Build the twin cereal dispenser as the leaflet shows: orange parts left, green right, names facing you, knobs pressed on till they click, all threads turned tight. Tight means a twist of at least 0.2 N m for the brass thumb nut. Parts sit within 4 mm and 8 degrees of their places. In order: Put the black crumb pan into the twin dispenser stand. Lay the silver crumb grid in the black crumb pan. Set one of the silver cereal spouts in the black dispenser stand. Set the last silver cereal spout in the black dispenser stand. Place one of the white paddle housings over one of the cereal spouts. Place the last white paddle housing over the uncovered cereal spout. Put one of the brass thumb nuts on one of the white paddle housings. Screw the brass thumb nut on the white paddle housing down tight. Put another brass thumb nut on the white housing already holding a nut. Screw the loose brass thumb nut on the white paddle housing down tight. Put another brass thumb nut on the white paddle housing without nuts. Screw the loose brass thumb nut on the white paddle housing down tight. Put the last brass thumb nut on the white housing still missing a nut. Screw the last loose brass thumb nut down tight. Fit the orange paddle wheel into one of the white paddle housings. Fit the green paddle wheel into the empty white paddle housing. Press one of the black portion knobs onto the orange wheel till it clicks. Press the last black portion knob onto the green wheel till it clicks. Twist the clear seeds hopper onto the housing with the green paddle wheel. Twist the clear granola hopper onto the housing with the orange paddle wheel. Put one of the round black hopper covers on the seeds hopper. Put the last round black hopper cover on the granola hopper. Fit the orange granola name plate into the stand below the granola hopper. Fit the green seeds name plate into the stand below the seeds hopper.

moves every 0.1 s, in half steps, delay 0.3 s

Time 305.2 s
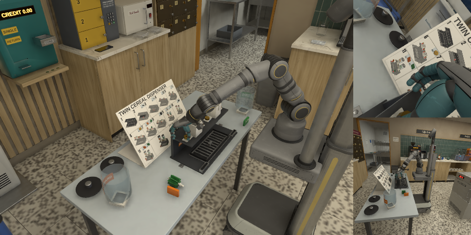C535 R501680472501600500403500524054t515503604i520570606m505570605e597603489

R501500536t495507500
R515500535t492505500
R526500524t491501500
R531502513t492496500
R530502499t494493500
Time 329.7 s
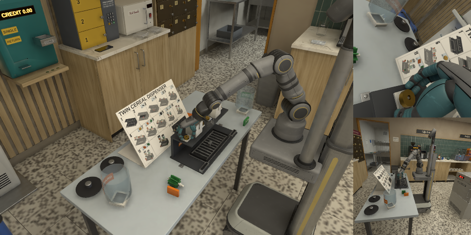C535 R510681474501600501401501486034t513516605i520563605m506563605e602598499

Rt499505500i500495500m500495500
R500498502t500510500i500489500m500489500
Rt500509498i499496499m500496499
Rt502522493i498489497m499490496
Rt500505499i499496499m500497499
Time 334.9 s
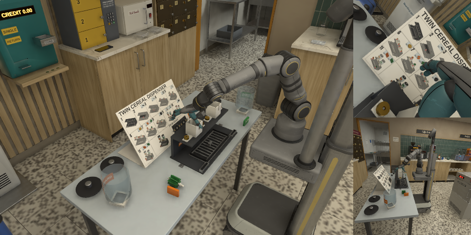C535 R509662474500600500412500548081t513469590i518610590m503610592e607597485

R500450504e500452500
R502438504e502448502
R500438502e502450502
R500444502e502452500
R500452502e500452500
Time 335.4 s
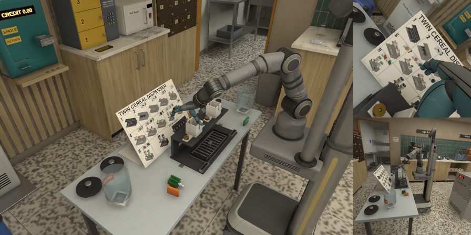C535 R509656474500600500413500548081t513469589i518610590m504611591e607590486

R502452502e500452500
R502454502e500452500
R500458502e498452498
R500470502e496460498
hold
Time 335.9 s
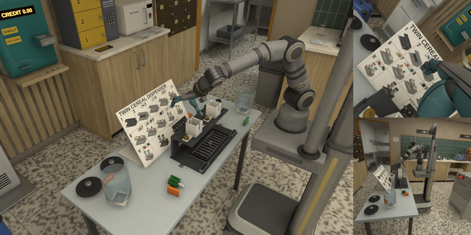C535 R509644474500600500413500548081t513469589i518610590m504611591e607579486

hold
hold
hold
hold
R504512544490518497500t500502502i500498502m500497502
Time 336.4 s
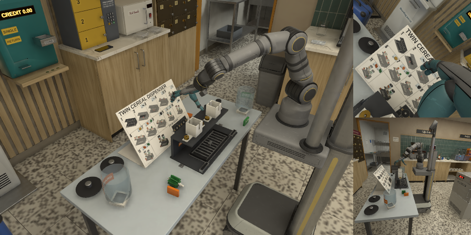C535 R509639474500600500412500548081t513469589i518610590m504611591e607574486

R506526588479536494500t500508506i500493506m500492506
R508536620473548492500t500511509i500489509m500488509
R509538624473550490500t500510508i500488509m500488509
R510538622473550490500t500507505i500487509m500488508
R511538624473550490500t500504502i500486507m500488506
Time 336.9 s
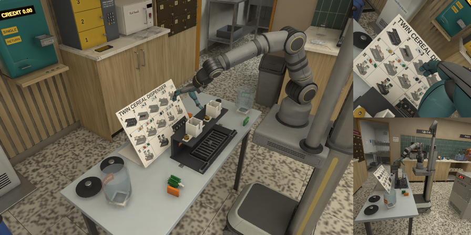C535 R510643486502599490422508563081t513475594i518604595m504604596e606574489

R510536622473550492500t500505502i500485505m500487503
R510538622475550492500t500506503i500487503m500488502
R510538622475550492500t500508504i500492501m500489501
R512538621473550490500t500507503i500490500m500488500
R512538621473550490500t500510503i500489500m500489500
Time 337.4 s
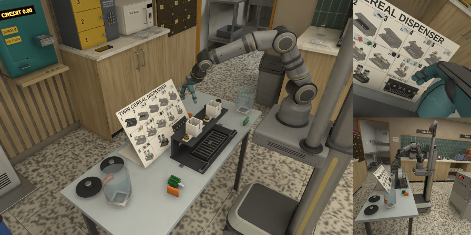C535 R512652512501595469453528584081t513485601i518583605m504585605e601576496

R512540619473550492500t500511502i500489500m500488500
R512540619475550492500t500510501i500489500m500488500
R512540619475550492500t500511500i500489500m500488500
R512538619473550492500t500509500i500488500m500488500
R512542617473550492500t500509500i500494500m500494500
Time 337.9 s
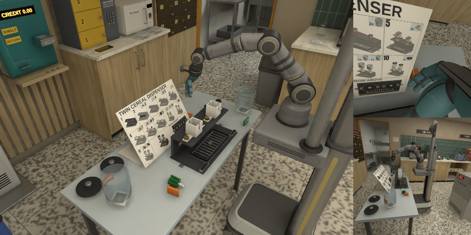C535 R515661539491587451490548587055t513499605i518567606m504567606e592584508

R512552611475546492500t500509500i500495500m500495500
R513568599479542494500t500509500
R508588574484532495500t500510500
R506604548490520499500t500506499i500498499
R502616524494510501500t500511498i500493498m500496499
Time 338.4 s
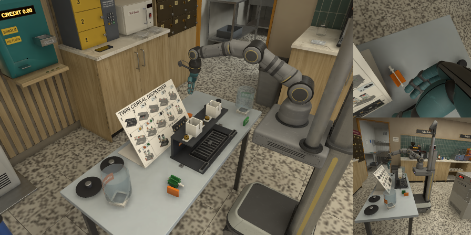C535 R517672564476577441525564573030t513513605i518556606m504555606e585603526

R503612510498504500500t500504500i500500499m500500499
R502578502t500504499i500499500m500499499
Rt501514496i500493498m500497498
Rt500502499i500501500m500501500
Rt500509498i500496499m500498500
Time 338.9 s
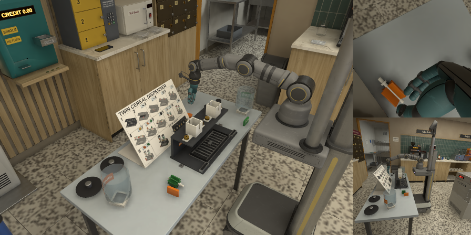C535 R518695570472574439532567566018t513523604i518552604m504553605e583620533

Rt499494503i500506502m500503502
Rt499495502m500502501
hold
R500500500
Ri500501500
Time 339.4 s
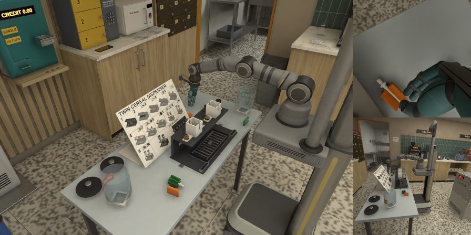C535 R517696570471574439532567567014t513527604i518552605m504554605e583620533

hold
R500498500
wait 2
R502518500
R504536502
R504550502
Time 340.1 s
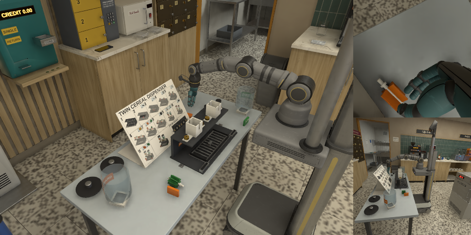C535 R517696570471574439532567567017t512525604i518555605m504554605e583621533

R502548502
R500546498
R498540496
R495534490
R495524488
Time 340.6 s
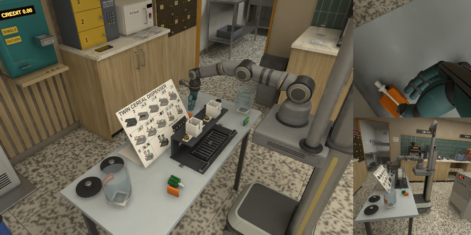C535 R518706570472574439532567567017t512525604i518555605m504554605e583627533

R495514490
hold
hold
Rt500503500i500497500m500497500
Rt500505500i500495500m500495500
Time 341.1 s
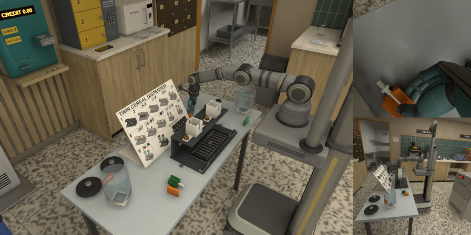C535 R517711568471574439532567567017t512525604i518555605m504554605e582631533

Ri500494500m500495500
Rt500504500i500494500m500495500
Rt500504500i500494500m500495500
Rt500504500i500494500m500495500
Rt500504500i500494500m500495500
Rm500496500
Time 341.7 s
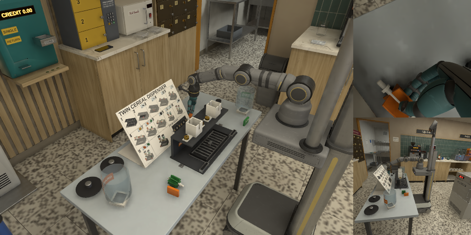C535 R517711568471574439532567567006t513530604i518548606m504548605e582631533

Rt501504498i499496498m500499499
Rt501509496i499495498m500499498
Rt502513495i499495498m500498498
R502498500i500496498
R502496500
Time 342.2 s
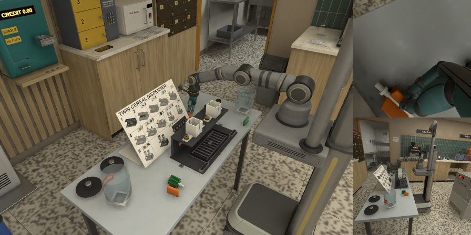C535 R517711568471574439532567567000t512531605i517542605m504544606e582631533

R500492500t502512496i500496498
R500490500
R500480500
R502468500
R500454502
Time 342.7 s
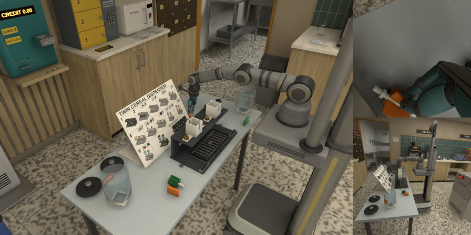C535 R517710568471574439532567567000t512531604i518541605m504545605e582630533

R502450502
R500462500
hold
hold
R502500502
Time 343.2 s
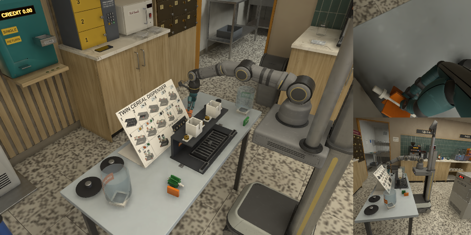C535 R517702568471574439532567567000t512531604i518541605m504545605e582623532

hold
hold
hold
R500454500
R500410500
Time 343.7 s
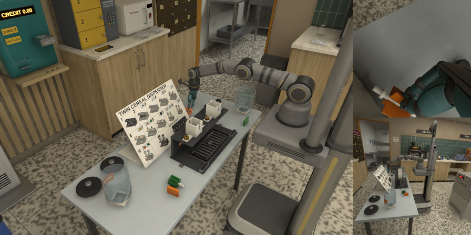C535 R517701568471574439532567567000t512531604i518541605m504545605e582622532

R500376500
R502374500
R502372498502498502500
R501376490502492504500
R501388470507474511500
R500406450510454519500
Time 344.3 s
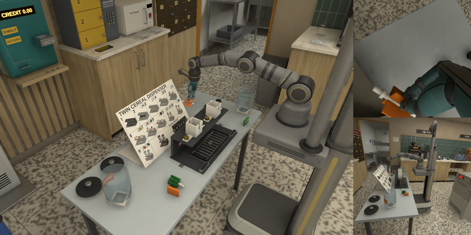C535 R517680568471574440532567567000t512532604i518541605m504545605e585609530

R500432434514440525500
R502456430516436527500
R502474428517436529500
R502482428517434529500
R502486428517434529500
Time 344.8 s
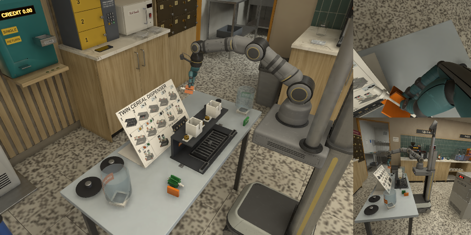C535 R517659559479576438503564577000t512532604i518541605m504545605e592590521

R502488428517434529500
R502488428517436529500
R502488428517436529500
R502488426517434529500
R502488426517434529500
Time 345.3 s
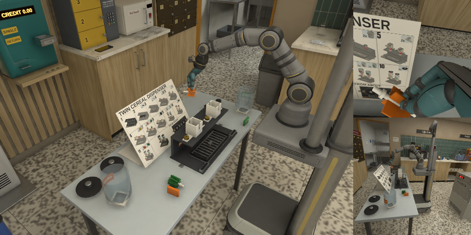C535 R517655542493581442450547573000t512532604i518541605m504545605e602579516

R504488427517434529500
R504488427515434531500t503512496i500497498m500497498
R504488427515434531500
R502490426517434529500
R502490426517434529500
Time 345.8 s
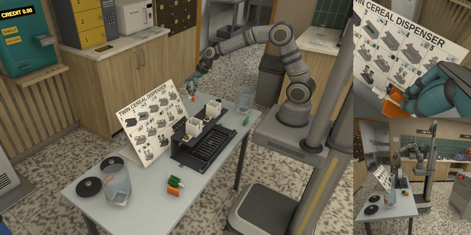C535 R518653525501588453412523541000t512532604i518541605m504545605e610574514

R504488425517434529500
R504488427517436529500
R504488427517436529500
R504490427517434529500
R504490427515434529500
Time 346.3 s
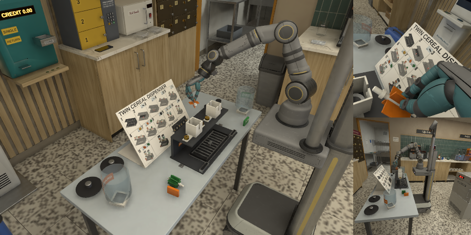C535 R518651508501594466400499492000t512532604i518542605m503545605e613574516

R506496427515436529500
R504504433514442527500
R504524453512458519500
R502540476505476512500
R501534492500490504500
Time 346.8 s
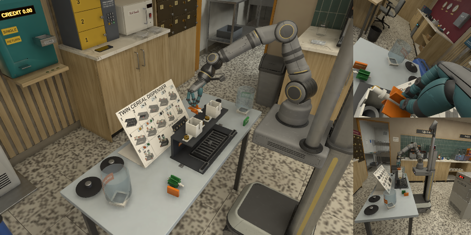C535 R519649492494597478419482444000t512532604i518542605m503545605e612575519

hold
hold
hold
hold
R500500502
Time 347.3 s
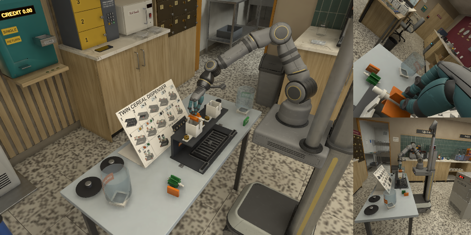C535 R519655487491598480430479431000t512532604i518542605m503545605e609578522

hold
R500504504500500498500
R498508504498500498500
R498516504
R498522502
R500528502
R502530502
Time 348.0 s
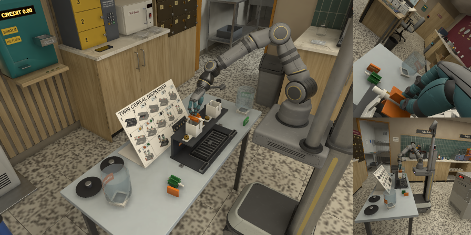C535 R519657487492597479430479432000t512532604i518542605m503545605e608579523

R502524502
R500516502
R500510502
R500508502
R502512502t503513496m500497499
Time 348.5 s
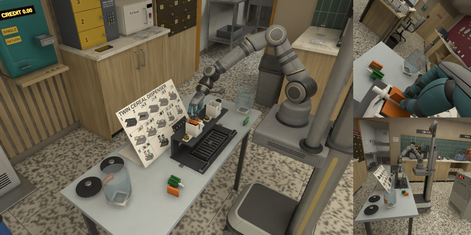C535 R519663488492597479430479432000t512532604i518542605m503545605e606582526

R502516500
R500518500
R500520500
R500520502
R502518502
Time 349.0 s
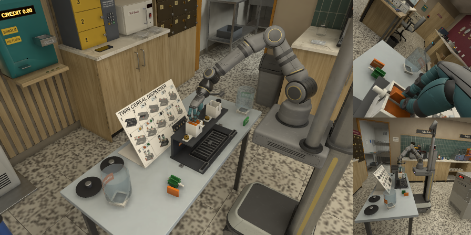C535 R519666487492597479430479432000t513532604i518542605m503545605e604584527

R500512502
hold
hold
hold
Rt502509497i499497499
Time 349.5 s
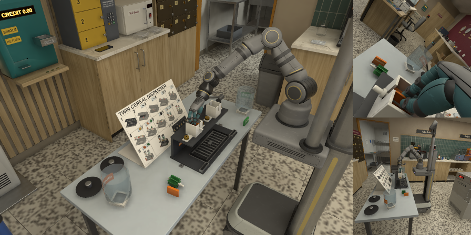C535 R519670488492597479430479432000t513532604i518542606m503545605e603586529

Rt501503499i500499500m500499500
Rt500499500i500501500m500501500
Rt500499500i500501500m500501500
Rt500498500i500502501m500502500
Rt500498500i500503501m500503500
Rt500494500i500508500m500506500
